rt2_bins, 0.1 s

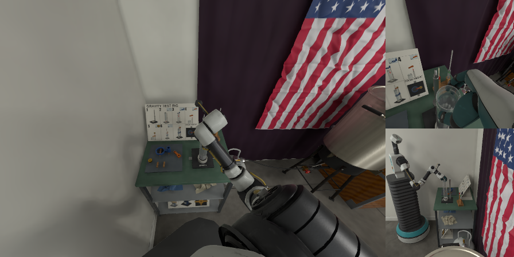R 465 -404 331, 48 13 -87, 26 -97 0, 44, tips 16 17 124, 24 75 125, 7 76 126, -10 43 56, -22 42 51. Base. Head -33 42. Camera 62 -52 799, 62 -41 -67, -55 -84 0

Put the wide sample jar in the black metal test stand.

0 128 128 127 128 128 128 178 128 128 128 128 128 128 128 128 128 128 128 128 128 128 128 128 128 128 128 128
